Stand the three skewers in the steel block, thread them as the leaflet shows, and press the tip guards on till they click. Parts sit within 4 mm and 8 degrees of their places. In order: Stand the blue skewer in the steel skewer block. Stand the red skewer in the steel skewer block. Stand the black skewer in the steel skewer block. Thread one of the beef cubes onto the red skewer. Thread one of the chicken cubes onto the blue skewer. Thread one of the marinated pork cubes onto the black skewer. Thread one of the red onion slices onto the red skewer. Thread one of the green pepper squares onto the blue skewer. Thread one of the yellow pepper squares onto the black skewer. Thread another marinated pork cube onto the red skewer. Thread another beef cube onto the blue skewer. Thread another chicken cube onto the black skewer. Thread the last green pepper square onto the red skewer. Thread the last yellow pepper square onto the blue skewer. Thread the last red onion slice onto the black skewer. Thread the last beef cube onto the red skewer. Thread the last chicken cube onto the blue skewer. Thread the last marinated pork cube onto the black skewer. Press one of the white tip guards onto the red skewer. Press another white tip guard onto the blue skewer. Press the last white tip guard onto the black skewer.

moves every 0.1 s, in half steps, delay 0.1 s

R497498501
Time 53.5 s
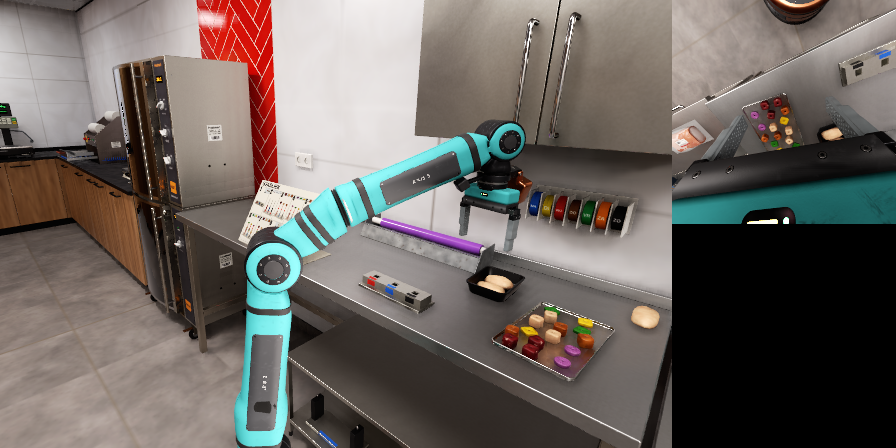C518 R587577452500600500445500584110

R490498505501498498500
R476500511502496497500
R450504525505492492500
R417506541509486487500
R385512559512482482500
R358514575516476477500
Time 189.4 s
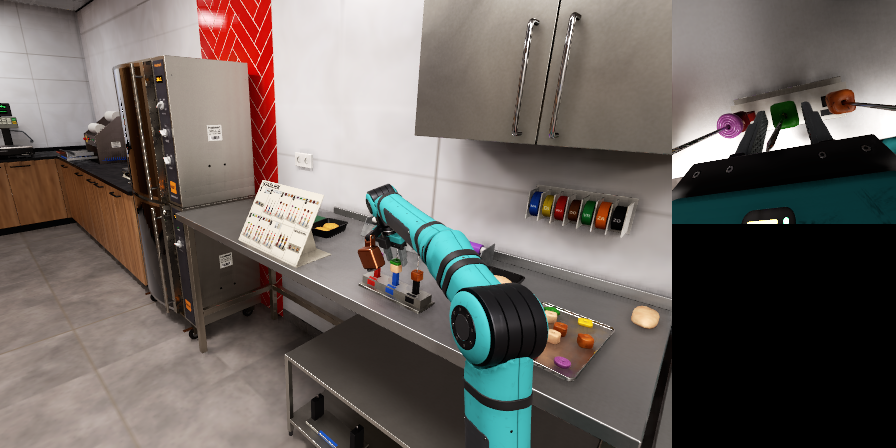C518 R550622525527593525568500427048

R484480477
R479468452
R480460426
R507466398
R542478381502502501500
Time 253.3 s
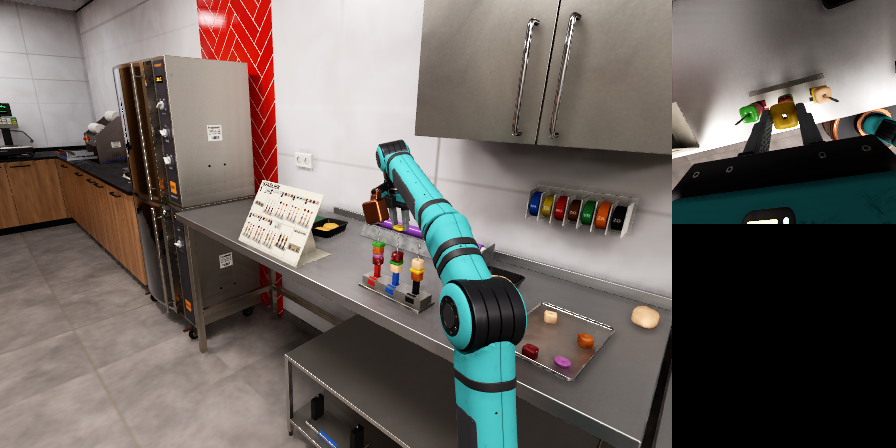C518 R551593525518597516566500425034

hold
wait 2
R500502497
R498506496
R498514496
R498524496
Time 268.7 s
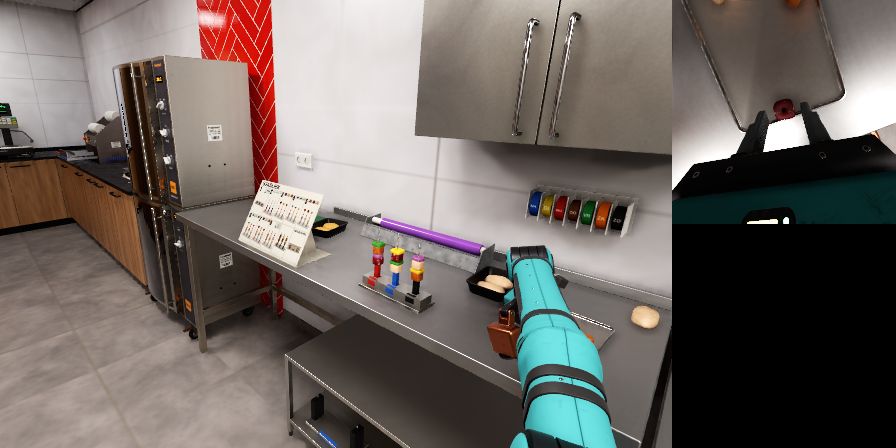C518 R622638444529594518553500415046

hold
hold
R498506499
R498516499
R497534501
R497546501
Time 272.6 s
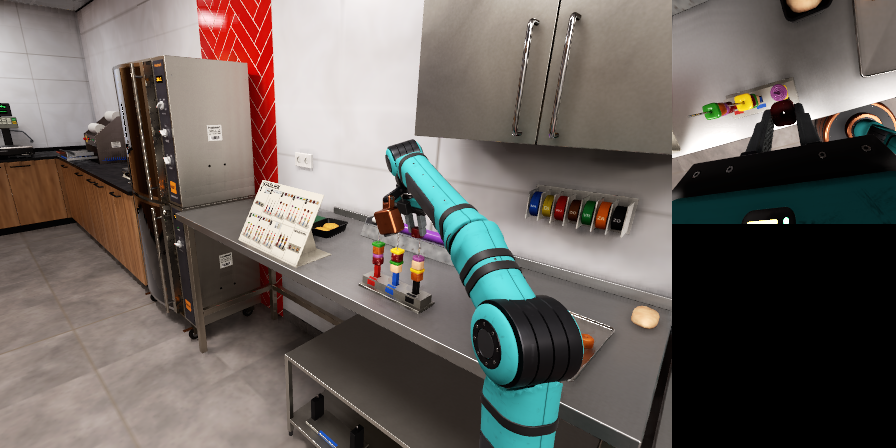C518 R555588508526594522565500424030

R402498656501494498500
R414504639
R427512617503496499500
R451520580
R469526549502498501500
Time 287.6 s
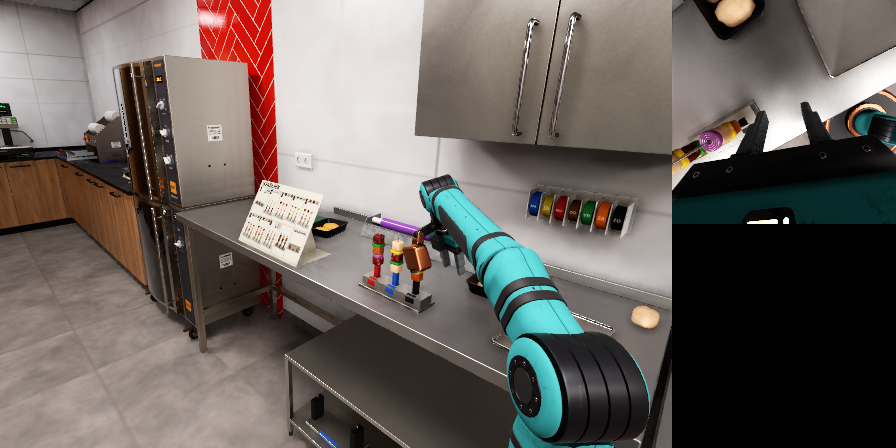C518 R585609481531594514540500409047

R676540419500538498500
R679546428500538498500
R680552436498536498500
R682556446498536498500
R682560452498536498500
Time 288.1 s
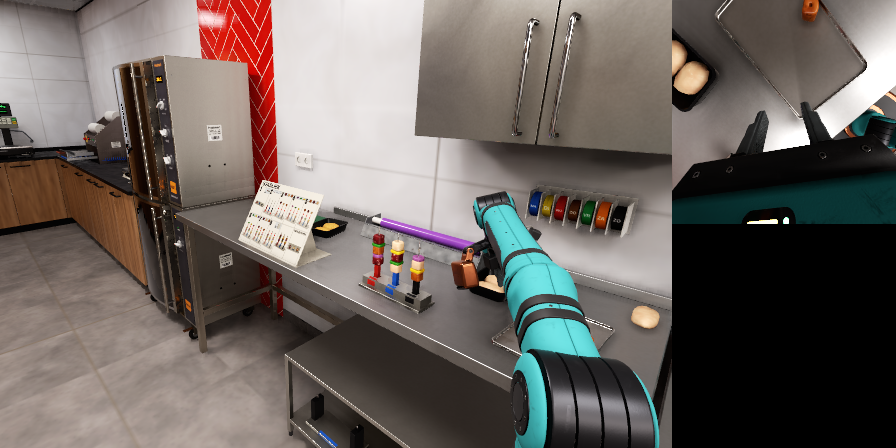C518 R621618466533594506516500401047

R682560456500536498500
R680560458500534498500
R663560463500530498500
R641560468500526498500
R599556476500518498500
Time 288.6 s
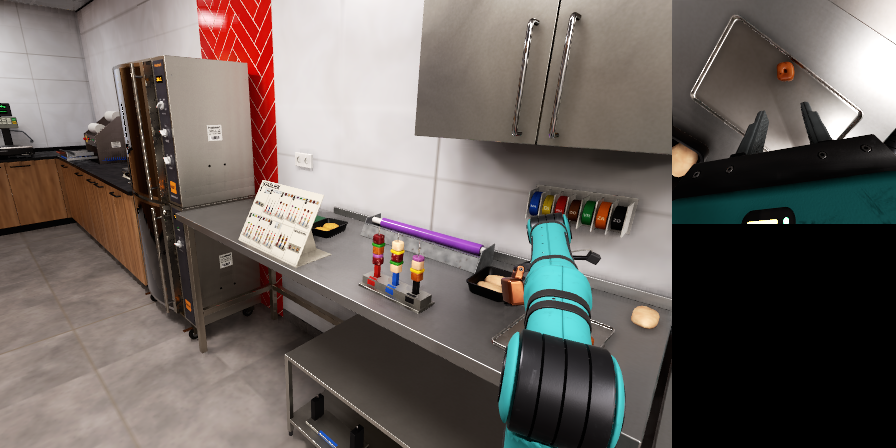C518 R654630458533594498494500400047

R560550485500512498500
R529534491
hold
R504506499
hold
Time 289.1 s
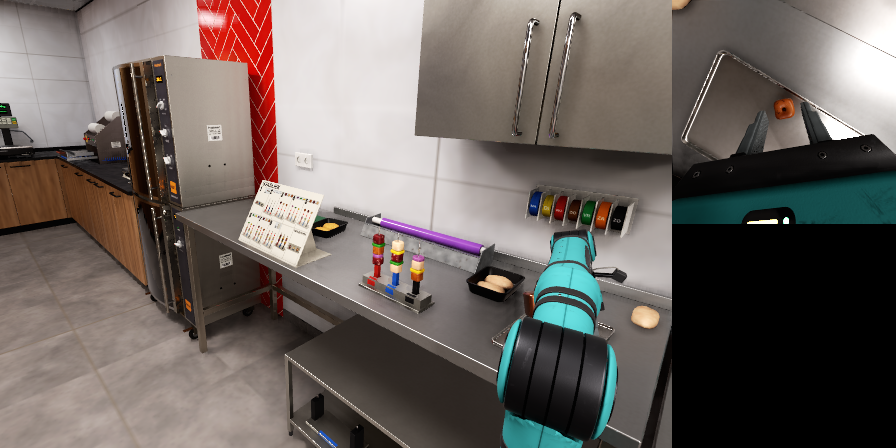C518 R664638456534594496487500401047

hold
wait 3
R499506498
R498518499
R498536501500498500500
R498550501
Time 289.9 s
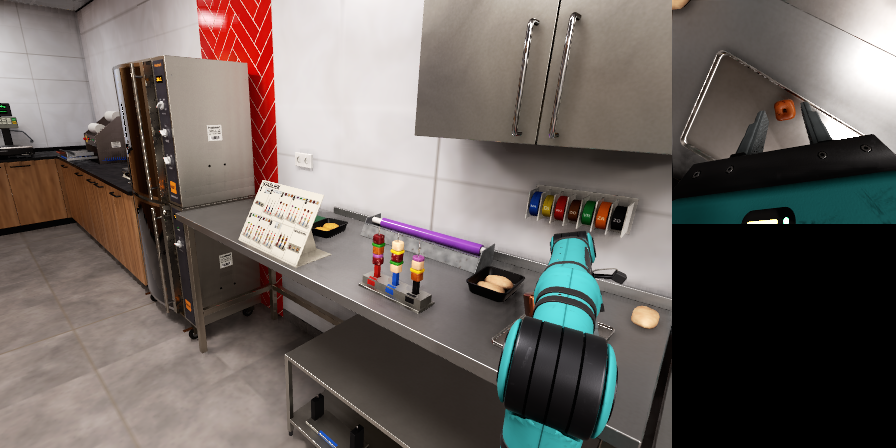C518 R664639456534594496487500401047

R498550499
R499540498
R499524498
R499512498
hold
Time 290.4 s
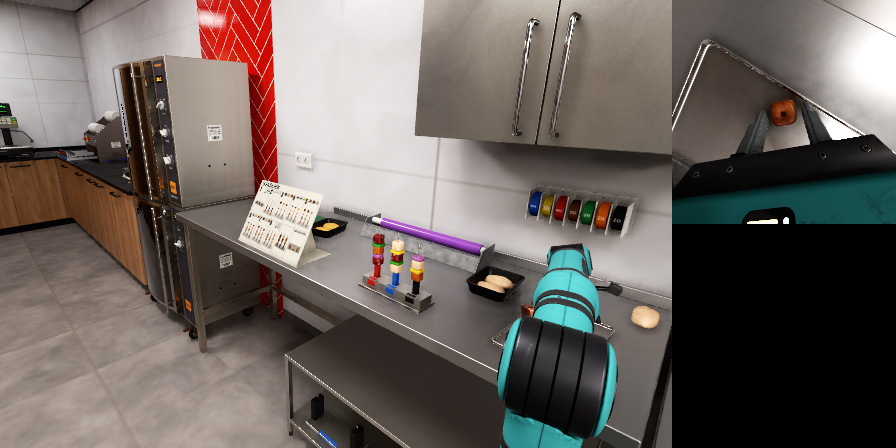C518 R664647456534594496488500401047

hold
hold
R499498498500500500479
hold
hold
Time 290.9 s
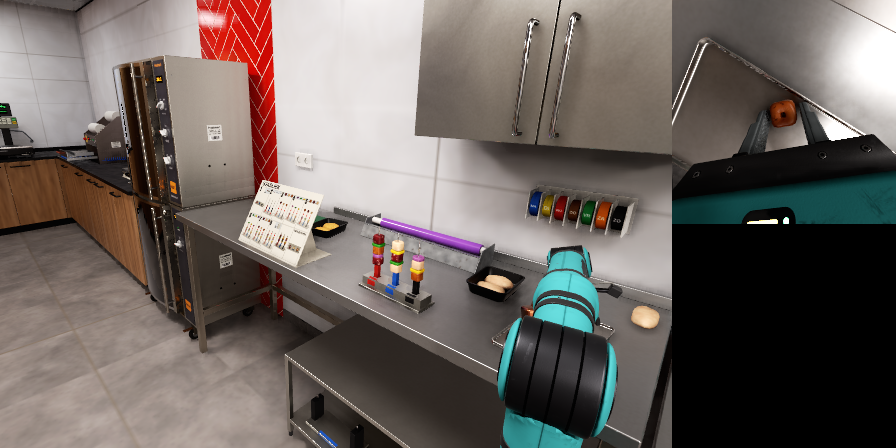C518 R664648456534594496488500401031

hold
hold
R498496499500500500494
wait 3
R498484499
R494470500
R477442508502498499500
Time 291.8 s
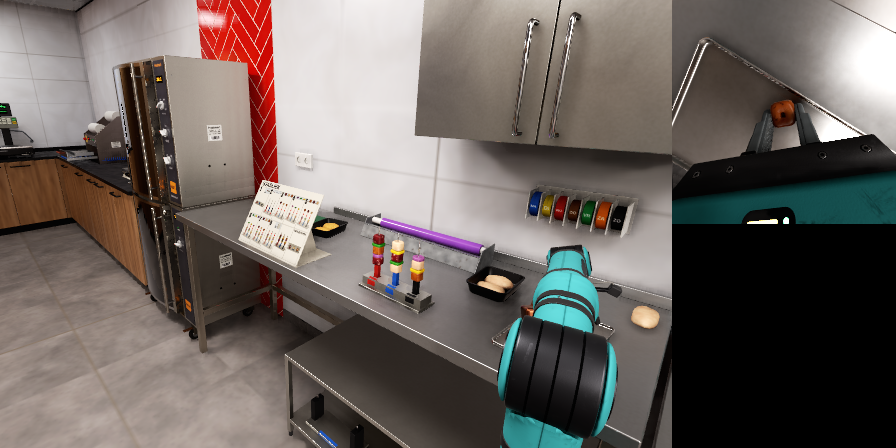C518 R664647456534594495488499401029

R456422520
R421412537500496500500
R390412553500494500500
R366416565500492500500
R355418571500492500500
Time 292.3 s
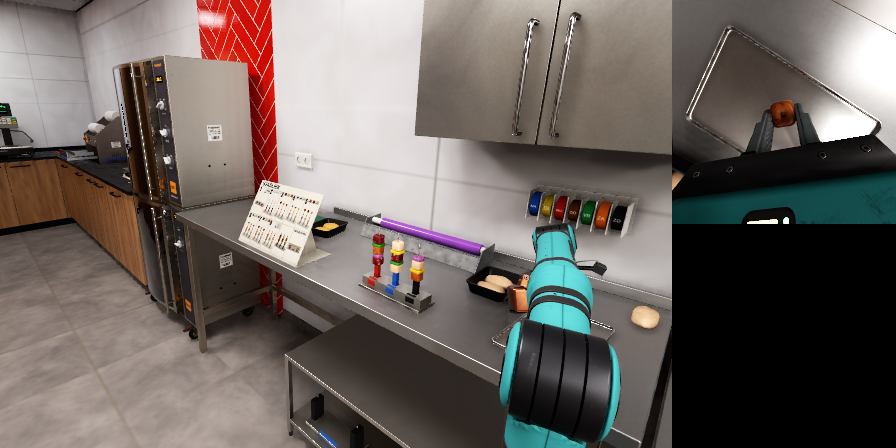C518 R650632463534594497491500400029

R351418572500490502500
R350418573500490502500
R350416575500488502500
R350416577500486502500
R351416576500482502500
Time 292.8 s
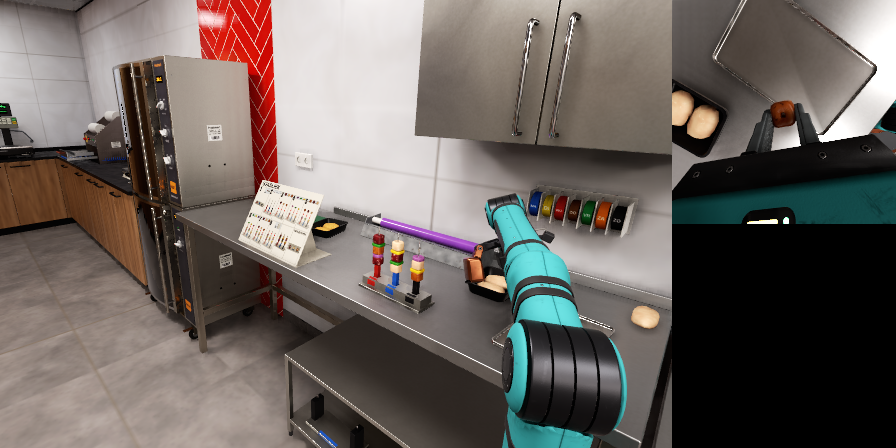C518 R623617477535594499497500400029

R351416578500476502500
R350416578500466500500
R348418580500456500500
R348420581502446500500
R345424581502438502500
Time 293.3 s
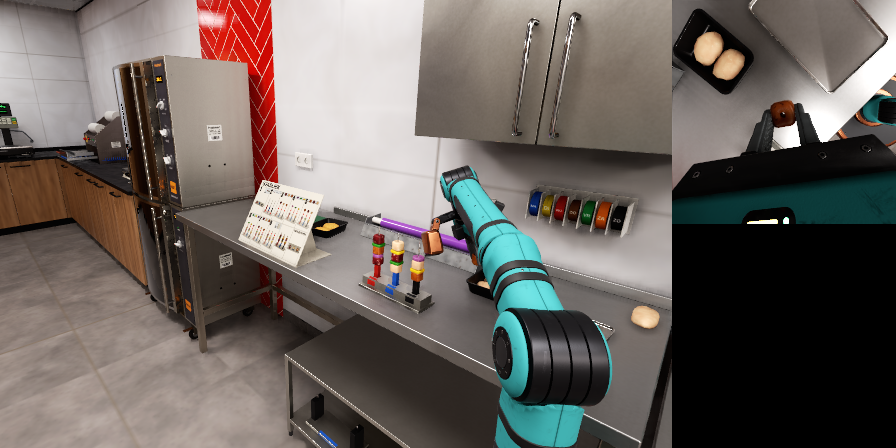C518 R598603491534594505515499401029

R348428581502430502500
R351434578500426502500
R370446568500430500500
R392462555500440500500
R425486537502456501500
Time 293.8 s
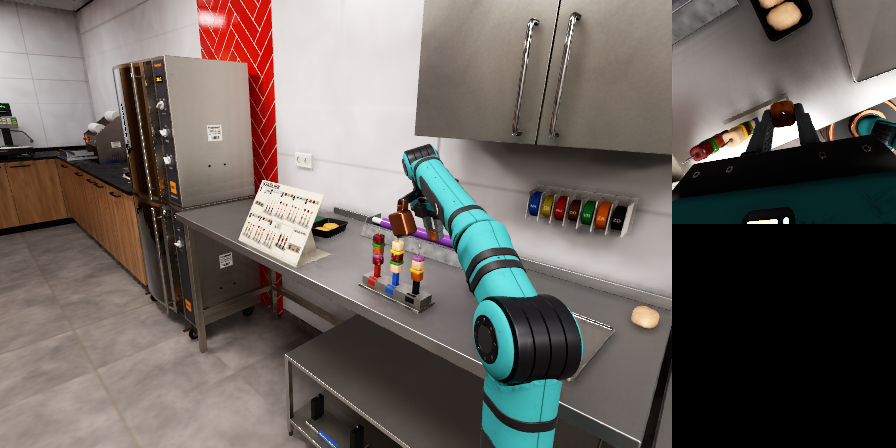C518 R569591507528594519559499419029

R455506521
R478512510502486501500
hold
R496502499
hold
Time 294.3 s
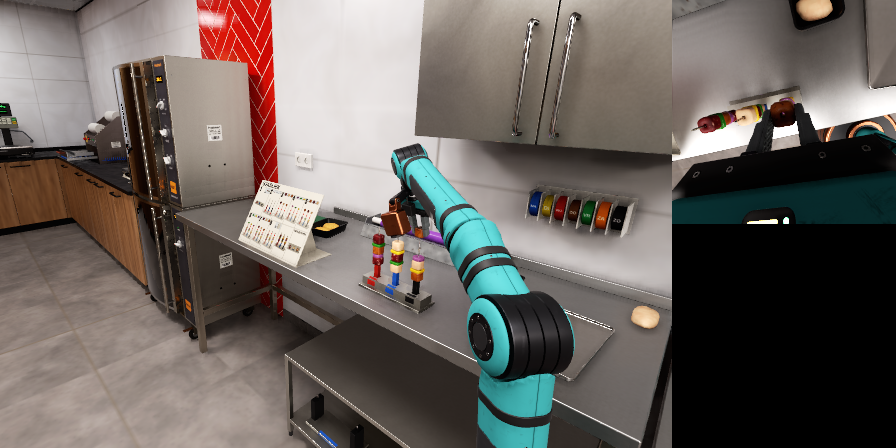C518 R564592510525594523568500427029

hold
hold
R500504497
R500510497
R500522497
R498536496
